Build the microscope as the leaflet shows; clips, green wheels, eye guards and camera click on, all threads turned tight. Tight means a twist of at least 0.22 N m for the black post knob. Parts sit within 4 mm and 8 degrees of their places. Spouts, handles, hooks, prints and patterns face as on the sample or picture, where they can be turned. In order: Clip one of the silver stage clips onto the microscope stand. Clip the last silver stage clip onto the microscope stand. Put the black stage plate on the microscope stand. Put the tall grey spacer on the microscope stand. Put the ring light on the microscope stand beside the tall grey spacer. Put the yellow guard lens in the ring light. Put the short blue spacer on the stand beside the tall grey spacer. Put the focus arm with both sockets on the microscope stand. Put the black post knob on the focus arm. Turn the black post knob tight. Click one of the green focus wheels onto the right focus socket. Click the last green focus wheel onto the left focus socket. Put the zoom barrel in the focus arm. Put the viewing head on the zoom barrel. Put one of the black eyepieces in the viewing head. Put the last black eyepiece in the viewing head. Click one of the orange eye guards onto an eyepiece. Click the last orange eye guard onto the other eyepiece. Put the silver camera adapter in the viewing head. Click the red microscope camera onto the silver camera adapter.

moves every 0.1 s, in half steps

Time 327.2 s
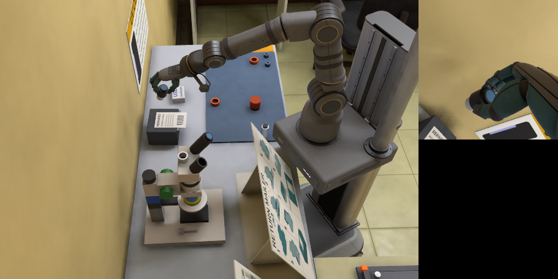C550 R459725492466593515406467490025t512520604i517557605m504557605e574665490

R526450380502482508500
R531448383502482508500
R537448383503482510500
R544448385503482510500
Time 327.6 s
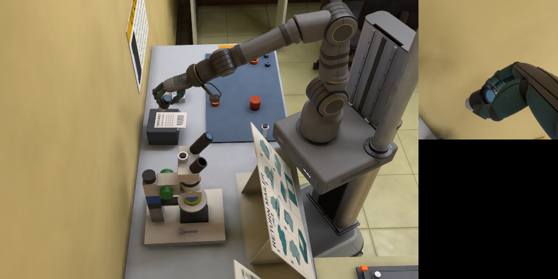C550 R464717474461591513409463481025t512520604i517557605m504557605e581664490

R548450386503480510500
R552450391502480508500
R557450394502480508500
R562450397501480510500
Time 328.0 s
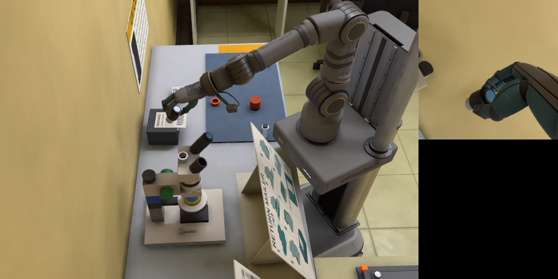C550 R474706451453588510415458468025t512520604i517557605m504557605e588664491

R566454398501480510500
R573460400501480510500
R576468403501480510500
R580490410501480510500
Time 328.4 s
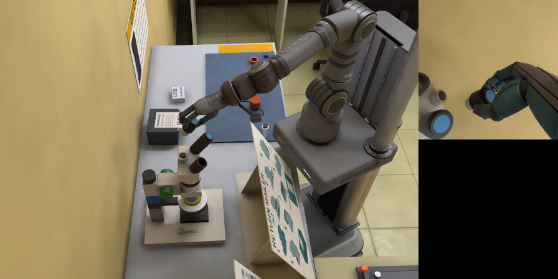C550 R487699432446584504423453458025t512520604i517557605m504557605e593664492

R577514420500482508500
R565534436500484506500
R549542453499488504500
R523540472499492502500
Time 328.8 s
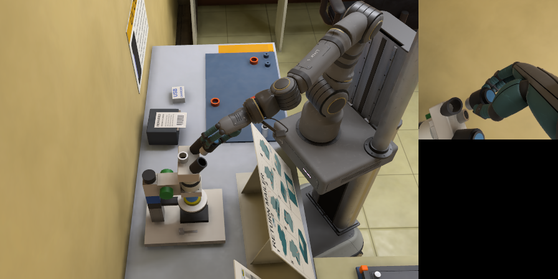C550 R499703420442582499430449450025t512520604i517557605m504557605e597665492

R502532487
R493520496500498500500
hold
hold
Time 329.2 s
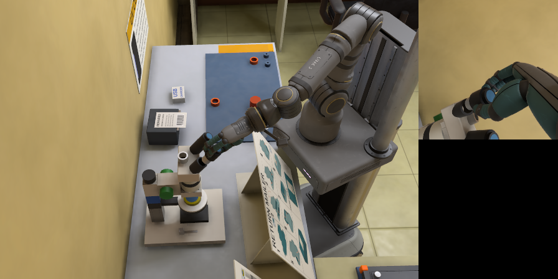C550 R500707418442581497431449449025t512520604i517557605m504557605e597665490

hold
R497500503
hold
R497500503498500501500
R495502506495498504500
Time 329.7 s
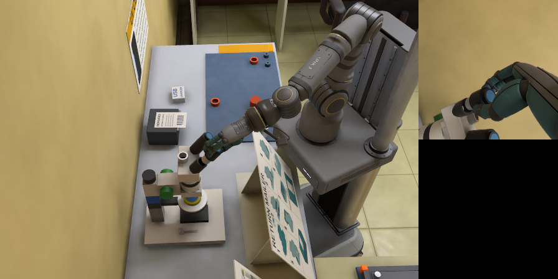C550 R499707418441581497431448449025t512520604i517557605m504557605e597665490

R494504508493496506500
R494506508491494507500
R494506508491494507500
R494506508490494507500
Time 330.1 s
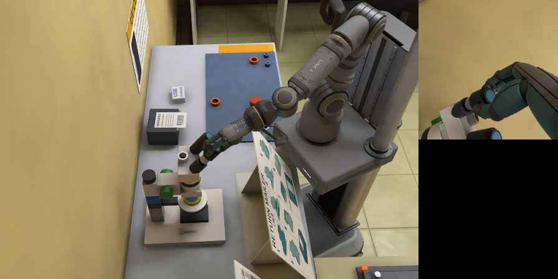C550 R499708419439578492435443450025t512520604i517557605m504557605e599665490

R494508508493494506500
R493510506
R495508504498498501500
R497506505
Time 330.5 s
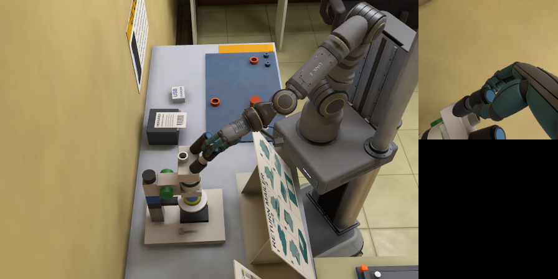C550 R498710420437576487438440450025t512520604i517557605m504557605e599665491

R497504505501502498500
R496500501509506495500
R494498493514510492500
R491498490516512489500
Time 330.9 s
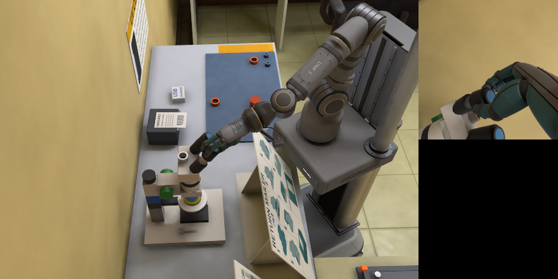C550 R497710420439579494434445449025t513520604i517557605m504557605e598665489

R491502492514510490500
R493506496
R493508498
R492508500
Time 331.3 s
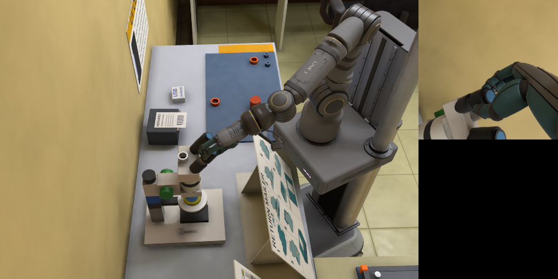C550 R497711419442581500430450449025t513520604i517557605m504557605e595664488

R490508501t500519494i500488497m500494498
R490508501
R492508500
R492508500
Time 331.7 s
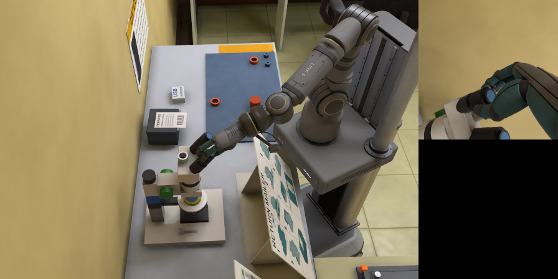C550 R495712419442581500430450449025t511520604i518557605m503557605e593664488

R492508500
R492508500
R492506500
Rt502518495
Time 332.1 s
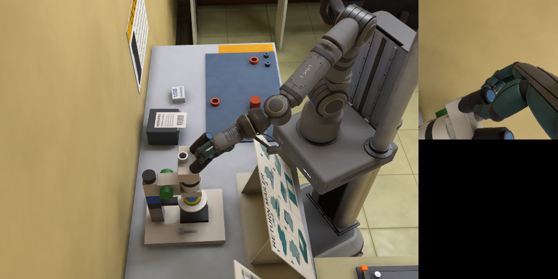C550 R494714418442581500430450449025t511520604i518557605m503557605e591664487

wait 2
Rt501510498i500494499m500497499
Rt499500500i500499500m500500501
Rt500499500i500501500m500501500
Rt500499500i500502500m500502500
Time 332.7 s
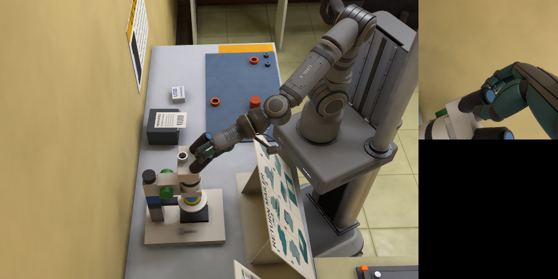C550 R494714419442581500430450449028t511518604i519558605m503558606e591664487

Rt500499500i500502500m500502500
Rt500498500i500503500m500503500
Rt500493500i499507500m500507500
R498500501t501494500
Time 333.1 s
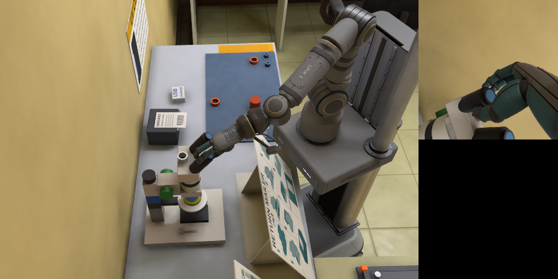C550 R494714419442581500430450449034t511516604i519562606m503562605e591664487

Rt501496500
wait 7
R499500502
hold
hold
R497500503
hold
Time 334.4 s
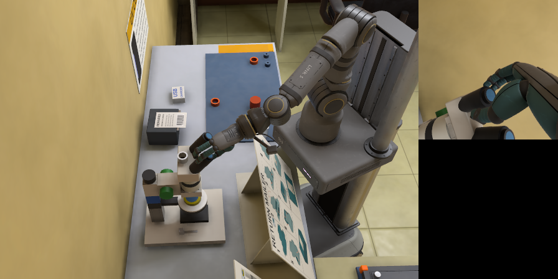C550 R494714419442581500430450449042t512512604i518566605m503566605e591664487

hold
R511484501
R520464503499500498500
R515440515498502494500
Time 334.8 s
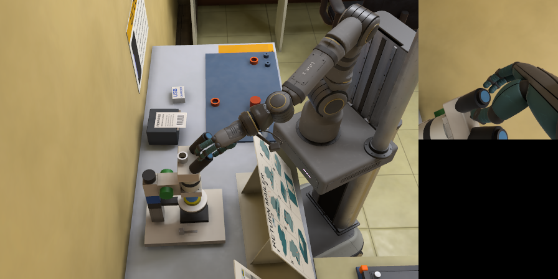C550 R496711419442582500430450449042t512512604i518566605m503566605e594664488

R492428531497506490500t501498500i500502500m500502500
R462426555494512485500t501495500i500505500m500505500
R438436574492518479500
R427468592490522474500t500497500
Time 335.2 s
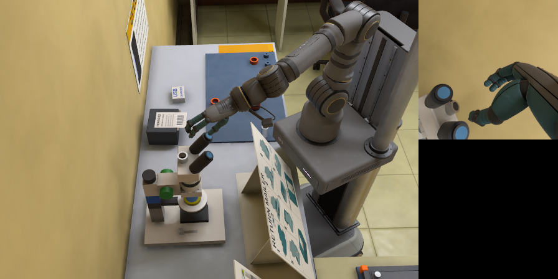C550 R490698429450587501421455457050t513508605i518571605m503571605e595664491

R425506601488524474500
R432544603488526474500
R441568600490526478500
R452584595490524478500
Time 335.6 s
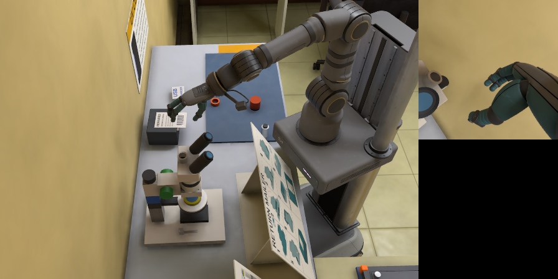C550 R479706447465594501410466473051t513508605i518571605m503571605e589664491

R460592591491524482500
R466592593491524482500
R471592594491524484500
R476590598491524484500
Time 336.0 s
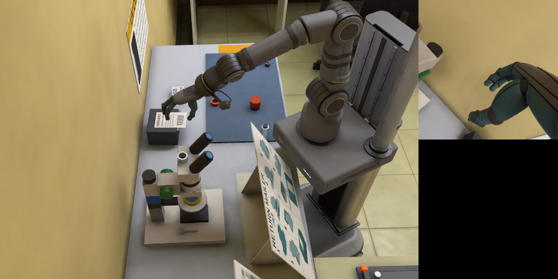C550 R473723464475597499404475489051t513508605i518571605m503571605e583664490

R481590599492524486500
R486588602492526486500
R492586602492526488500
R497584605492526488500
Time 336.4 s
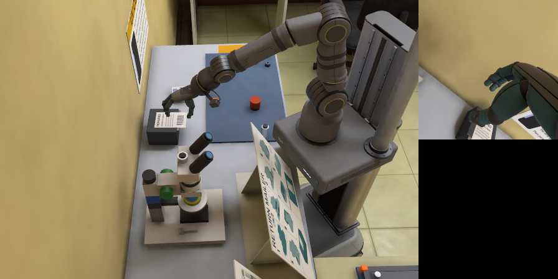C550 R471739482483599497401484506051t513508605i518571605m503571605e577664490

R502584608495526489500
R508582608495526489500
R513580609495526489500
R519578609495526491500
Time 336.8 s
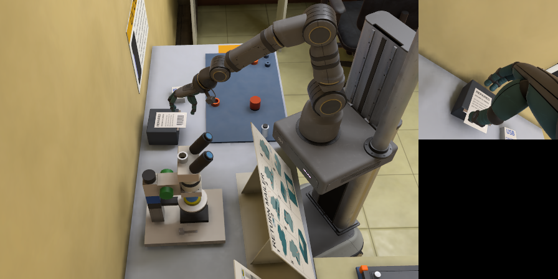C550 R473754501490599496403491522051t513508605i518571605m503571605e569666491

R525576607497526490500
R531574608498526492500
R535572608500526492500
R542570609500528494500
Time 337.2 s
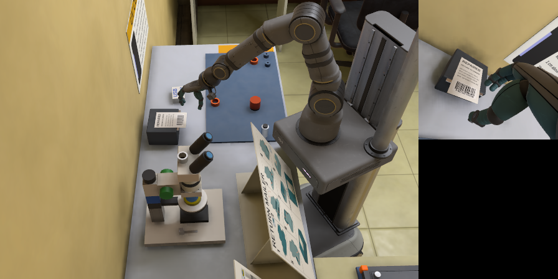C550 R479767521494600496407496537051t513508605i518571605m503571605e563668497

R547568605500528494500
R551566604500528494500
R555562603502526493500
R558558600504524493500
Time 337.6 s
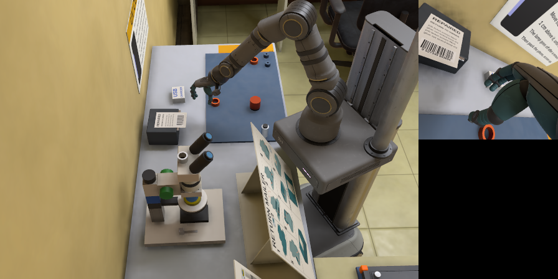C550 R488779540497600497415500553051t513508605i518571605m503571605e558672506

R560552593505524494500
R554546580505520494500
R545540562503516497500
R527534536503510497500
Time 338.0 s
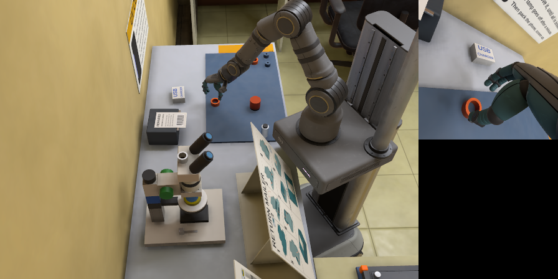C550 R498787553500600499422501562051t513508605i518571605m503571605e556675513

R513530515
R502520501
hold
hold
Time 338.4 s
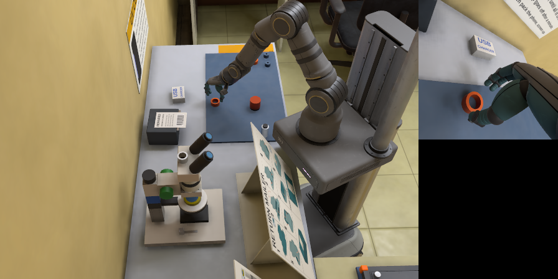C550 R499791554500600500423501563051t513508605i518571605m503571605e554678515

hold
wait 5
R498516499
R499534498501500502500
R499542498
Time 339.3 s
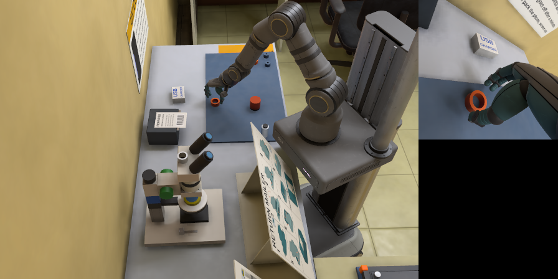C550 R499794554500600500423500563051t513508605i518571605m503571605e552679516

R500534500
R498520501
hold
R499502498
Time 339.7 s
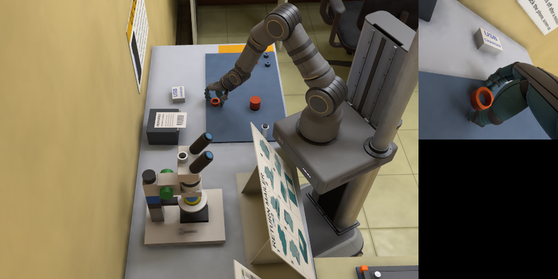C550 R499798554500600500423500563051t513508605i518571605m503571605e550682518

Rt500503500i500497500m500497500
Rt500506500i500495500m500495500
Rm500495500
Rt500505500i500495500m500495500
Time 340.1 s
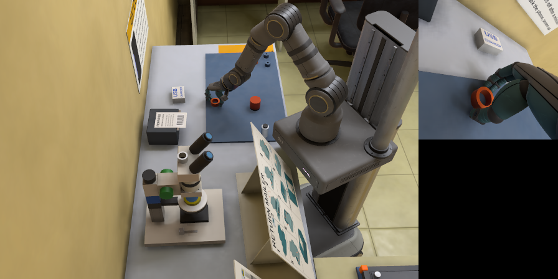C550 R499798554500600500423500563043t513512605i518567605m503567605e550682518

Rt500504500i500495500m500495500
Rt500504500i500495500m500495500
Rt500504500i500495500m500495500
Rt500504500i500494500m500495500
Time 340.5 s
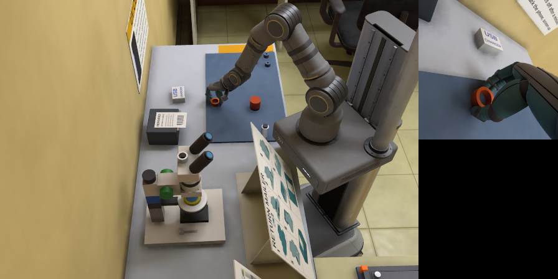C550 R499798554500600500423500563032t513516605i518561606m503561605e550682518

Rt500504500i500494500m500495500
Rt500502500i500498500m500499500
Rt500509498i500495499m500498499
Rt501516496i499492497m500497498
Rt501518496i499490497m500495498
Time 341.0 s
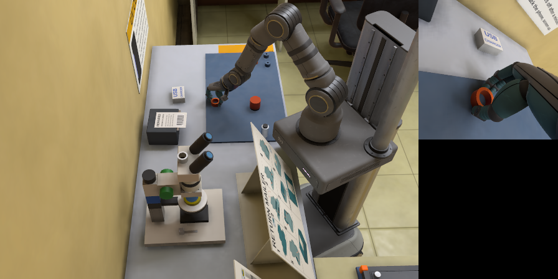C550 R499798554500600500423500563030t513517604i518559606m503560605e550682518

Rt501518496i499489497m500493498
Rt501517496i500488497
hold
hold
